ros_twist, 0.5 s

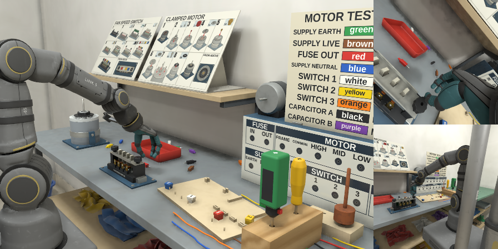R 445 105 87, 1 0 -100, 100 -1 1, 18, tips 22 31 101, 20 62 106, 5 62 106. Base. Camera -135 -810 442, 61 76 -23, 78 -63 0

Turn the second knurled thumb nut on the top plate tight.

twist: {linear: {x: -0.021, y: 0.024, z: 0.000}, angular: {x: 0.00, y: 0.00, z: 0.00}}
gripper: {position: 0.039}
thumb: {thumb_x: -0.019, thumb_y: -0.025, thumb_z: -0.001}
index: {index_x: 0.000, index_y: 0.000, index_z: 0.000}
middle: {middle_x: 0.000, middle_y: 0.000, middle_z: 0.000}
cmd_vel: {linear: {x: 0.000, y: -0.001}, angular: {z: -0.001}}
